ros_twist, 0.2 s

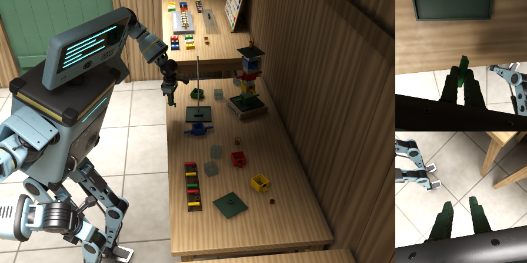R 351 -394 975, 5 44 -90, 99 -14 -1, 27. L 220 563 852, 0 0 -100, 9 -100 0, 11. Base. Camera 928 -984 1968, -27 74 -61, 94 33 -1

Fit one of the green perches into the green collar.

right_twist: {linear: {x: 0.000, y: 0.000, z: 0.000}, angular: {x: 0.00, y: 0.00, z: 0.00}}
right_gripper: {position: 0.027}
left_twist: {linear: {x: -0.010, y: 0.242, z: 0.005}, angular: {x: -0.01, y: 0.00, z: -0.17}}
left_gripper: {position: 0.000}
cmd_vel: {linear: {x: 0.000, y: 0.000}, angular: {z: 0.00}}
